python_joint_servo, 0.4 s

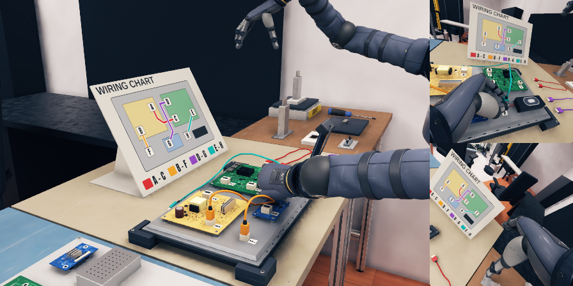R joints 102 33 -63 86 -112 100 -134, 604 -165 341, 0 0 -100, 100 0 0, 96, tips 15 -12 123, 21 106 124, 4 106 125, -13 107 122, -28 104 102. L joints 50 84 -72 111 143 -26 -13, 461 246 64, -10 -78 -61, -98 18 -6, 0, tips 20 -36 124, 17 -57 126, 7 -45 63, -10 -43 56, -22 -42 51. Torso joints 641. Camera 383 1067 425, 26 -91 -31, -96 -28 0
right.servo_j([1.774, 0.573, -1.105, 1.503, -1.958, 1.745, -2.333])
right.gripper.move(0.096)
right.move_thumb(0.015, -0.012, 0.123)
right.move_index(0.021, 0.106, 0.124)
right.move_middle(0.004, 0.106, 0.125)
right.move_ring(-0.013, 0.107, 0.122)
right.move_little(-0.028, 0.104, 0.102)
left.servo_j([0.878, 1.461, -1.252, 1.946, 2.493, -0.451, -0.226])
left.gripper.move(0.000)
left.move_thumb(0.020, -0.036, 0.124)
left.move_index(0.017, -0.057, 0.126)
left.move_middle(0.007, -0.045, 0.063)
left.move_ring(-0.010, -0.043, 0.056)
left.move_little(-0.022, -0.042, 0.051)
torso.move(0.641)

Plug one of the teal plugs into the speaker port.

right.servo_j([1.775, 0.573, -1.105, 1.503, -1.958, 1.746, -2.333])
left.servo_j([0.893, 1.469, -1.254, 1.962, 2.453, -0.454, -0.175])
left.gripper.move(0.001)
left.move_thumb(0.018, -0.059, 0.114)
left.move_index(0.020, -0.032, 0.114)
left.move_ring(-0.011, -0.043, 0.056)
